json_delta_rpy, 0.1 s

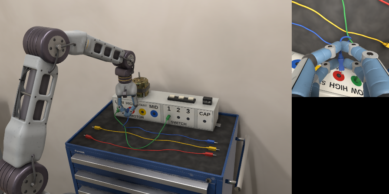R 812 -112 95, -1 0 -100, -42 91 1, 0, tips 19 -3 146, 18 5 147, -18 11 146, -18 -9 146. Camera -199 -690 737, 81 39 -44, 40 -91 -6

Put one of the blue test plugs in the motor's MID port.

{"arm": {"position": {"x": 3.3, "y": -15.9, "z": -3.7}, "rotation": {"roll": 0.0, "pitch": 0.1, "yaw": -5.8}}}
